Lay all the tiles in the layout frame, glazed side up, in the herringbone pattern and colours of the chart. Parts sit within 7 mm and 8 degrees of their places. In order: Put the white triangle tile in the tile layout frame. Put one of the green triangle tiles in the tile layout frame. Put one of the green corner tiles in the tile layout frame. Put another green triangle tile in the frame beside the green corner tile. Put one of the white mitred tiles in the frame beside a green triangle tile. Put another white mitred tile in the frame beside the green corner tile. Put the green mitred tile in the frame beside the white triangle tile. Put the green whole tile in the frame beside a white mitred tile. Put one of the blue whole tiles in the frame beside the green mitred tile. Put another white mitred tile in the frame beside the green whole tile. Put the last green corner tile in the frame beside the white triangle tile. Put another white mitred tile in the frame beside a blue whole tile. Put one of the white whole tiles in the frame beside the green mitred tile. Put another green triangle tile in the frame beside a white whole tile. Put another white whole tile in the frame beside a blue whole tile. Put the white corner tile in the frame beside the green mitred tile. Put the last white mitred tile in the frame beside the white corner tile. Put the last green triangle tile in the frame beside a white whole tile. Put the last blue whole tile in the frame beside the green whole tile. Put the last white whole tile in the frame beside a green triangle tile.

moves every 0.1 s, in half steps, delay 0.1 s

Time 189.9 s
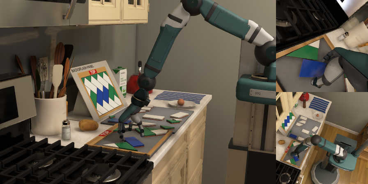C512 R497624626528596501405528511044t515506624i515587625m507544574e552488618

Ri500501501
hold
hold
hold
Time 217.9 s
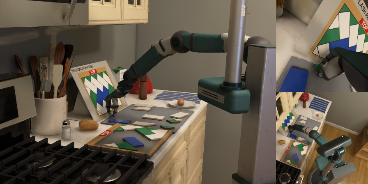C512 R470626725500600501427500569006t515533624i515563625m507544568e548527657

hold
R500500500m499500500
Rm500500501
hold
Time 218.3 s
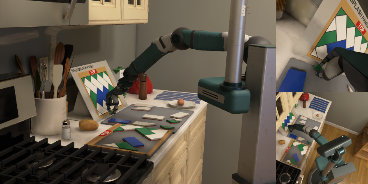C512 R470624725500600500427500569007t515532624i516563625m506544566e548524657

hold
R500486484500498500500
R499470465500494500500
R495450439502490498500
R495444414502486498500
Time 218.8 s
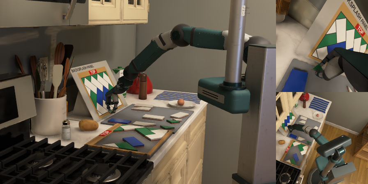C512 R470621722500600501426500567007t515532624i516563625m507544566e548519655

R492448396503482496500i500495499
R492462381503478496500t501506499i501494499
R491480373503476496500t501507498i501492498m500500499
R491494369503476496500t501508498m500501498
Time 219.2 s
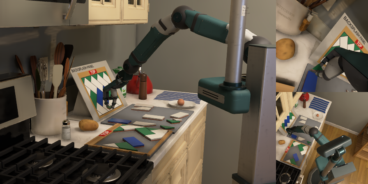C512 R469611702501600503418499557007t515532624i515563626m507544566e546500646

R490500369503474496500t501509497i501491497
R490500369503474496500i501490497m500501498
R490500369502474498500t501509497
R490502367502472498500
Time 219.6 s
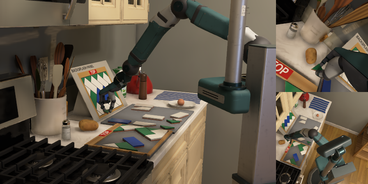C512 R467610675502600506409499541006t515533624i515563625m507545564e544491635

R490506369504472499500m500500499
R490510369504472499500
R491522371502472498500
R491532371502472498500
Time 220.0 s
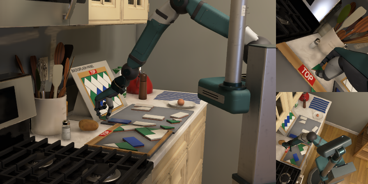C512 R465611649501599510402499522006t515533624i515563625m507545563e541487623

R492542381502472498500
R492546392502474498500
R495540414502480500500
R497530439502486500500i501491498
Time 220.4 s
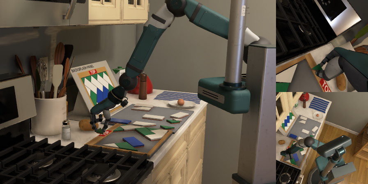C512 R463619625501599513400500502006t515533624i515563625m507545563e536490612

R499518465t500507498i501492498
Rt500504500i501495499m500500501
Rt500503500i501496499m500499502
Rt500504499m500499503
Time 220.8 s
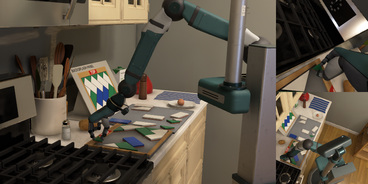C512 R463624617500599514400500496007t515532624i515563625m507545563e533493609

hold
R500500498500500500500
R500498498
R498498498
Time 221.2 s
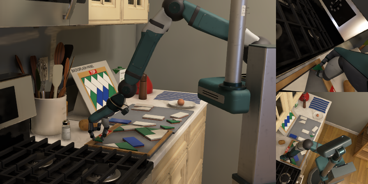C512 R463623616500599514400500496007t515532624i516563626m507544566e533493608

hold
R500500500
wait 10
R502498502
hold
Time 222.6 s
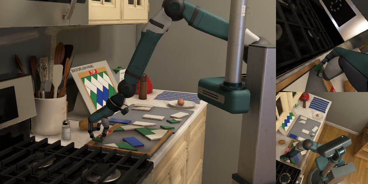C512 R463623616500599514400500496007t515532624i516563626m507544566e533493608

hold
R500500500
hold
R498506502
R497512506502498500500
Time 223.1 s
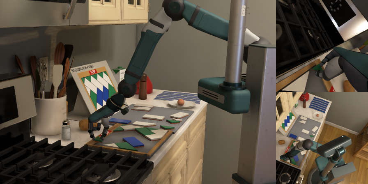C512 R463623616500599514400500496007t515532624i516563626m507544566e534493608

R499514504
R500514502
R500508500
R500504500
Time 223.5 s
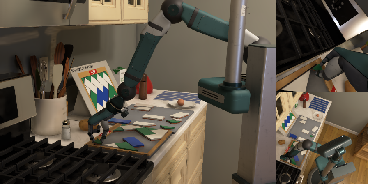C512 R462626617500599515400500495007t515532624i516563626m507544566e532496609

R500502500
hold
hold
Rt501502500i500498500
Rt500501500i500501500
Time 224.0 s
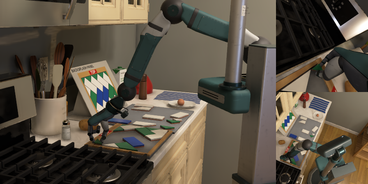C512 R462626617499599515400500495007t515532624i516563625m507544566e532496609

Rt500498500i500502500
Rt500496500i500505500
hold
hold
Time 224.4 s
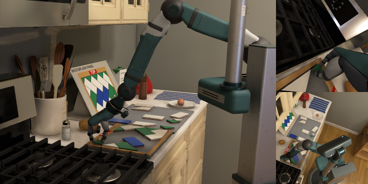C512 R462626617499599515400500495010t515529624i516564625m507544566e532496609

hold
Ri500503500
hold
Ri500504501
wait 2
R500494502t500488500i500515500m500499503
R500484502500502500500t500483500i500523499m500500506
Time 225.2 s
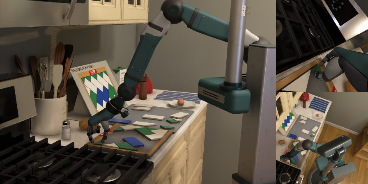C512 R462626617499599515400500495015t515527625i516569626m507544566e532496609

R503476509498504502500i500516499m499500506
R509474524498508502500i499504500m499500505
R521480560493522503500i499497500
R534482596489536506500
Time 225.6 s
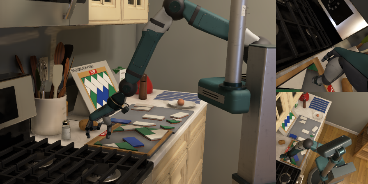C512 R463622621499599513400499500040t515511625i515587625m506543573e534493610

R543490620485546508500i500498500
R547496631484548510500
R548500635486550510500m500500501
R548500635486550512500
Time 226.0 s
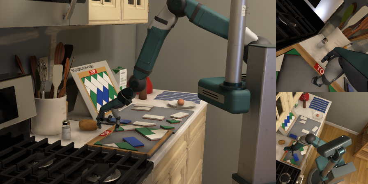C512 R472620645495600503406494533039t515510625i515584625m506543574e538490622

R550500635488548512500
R552500637488548512500
R552500637488548514500
R552502635487548516500
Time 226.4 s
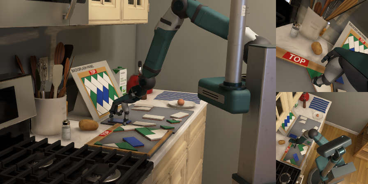C512 R482620672486599496424492564039t515510625i515584625m506543574e544491636

R553502633489546517500
R553502633489544517500
R553500633491544517500
R553502633491542517500
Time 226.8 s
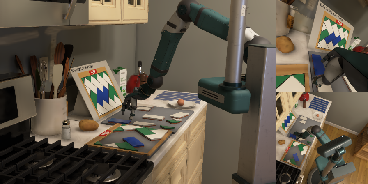C512 R491620699472596495451490587039t515510625i515584625m506543575e552495649

R555502634491542517500
R555504632491542519500
R553504629493540519500
R553506631495538519500
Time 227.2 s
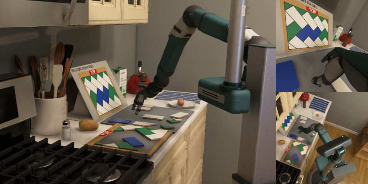C512 R501621726459591499481493598039t515510625i515584625m506543575e560501660

R553510631495536519500
R552512627495536519500
R550512623495534519500
R547512614497530520500
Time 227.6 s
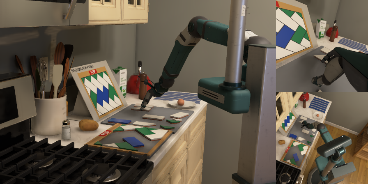C512 R511622753447585507508497600039t515510625i515584625m506543575e567512670

R539510593500524516500
R530508567500518512500
R517504537
R506502513
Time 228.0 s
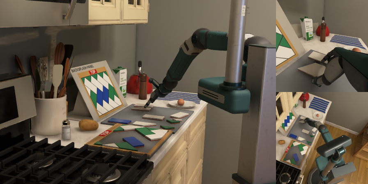C512 R518624770440579515524500597039t515510625i515584625m506543575e573525675

R504500503500500500500
hold
hold
hold
hold
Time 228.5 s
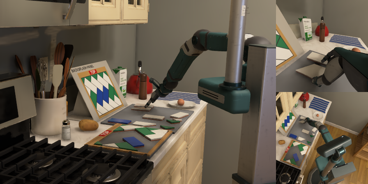C512 R518624771440579515524500597039t515510625i515584625m506543575e573526675

hold
R487510504501502504500
R475522506503502509500
R473528506
R477524507501500504500
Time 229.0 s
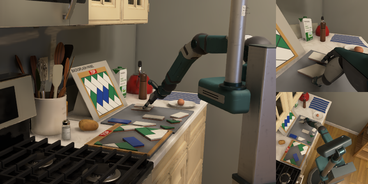C512 R515627772438577516525500597039t515510625i515584625m506543575e572531675

R487516504501500504500
R496510501
hold
hold
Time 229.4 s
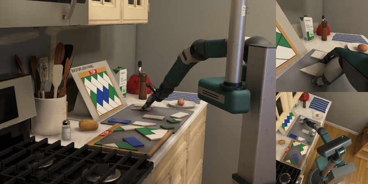C512 R512630773436575517525500597039t515510625i515583625m506543575e572537674

R502504500t499504500i500495500
hold
Rt499504500i500495500
Rt499504500i500495500
Rt499504500i500495500
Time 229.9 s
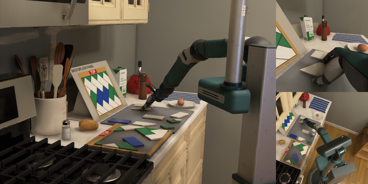C512 R512630773436575517525500597034t516512625i515579626m506543575e572537674

Rt499504500i500501500
Rt499501500i500498500
Rt499505499i500494499m500500498
Rt500509499i501489499m500500497
Rt500510499i501489499m500500497
R500500500t500511499i501488499m501500497
R500492500t499512499m501500497
R500482500m500500497
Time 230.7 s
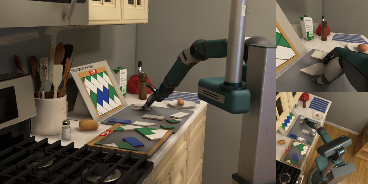C512 R512630773436575517525500597031t516514624i516576626m506543570e572537674

R500470500i501489498m500500497
R500466500
R500474500t502512499m500500497
hold
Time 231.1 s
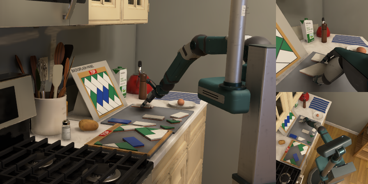C512 R512624773436575517525500597031t515514624i515576626m507543567e572532674

Rm500500497
hold
R500498498
R498484486499494494500m500501499
R495466469498486484500
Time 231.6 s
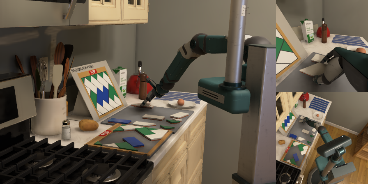C512 R512624773436575517525500597031t516514625i515576626m506543564e572530674

R490448444498476473500
R486442421497466463500
R480456406496456457500
R479476400495452455500
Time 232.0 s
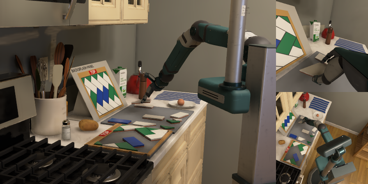C512 R511615762449586507509498600032t516514625i515576626m506544563e570514671

R477492397494450457500
R477496399494448459500
R477498399494446461500
R479498400494444461500
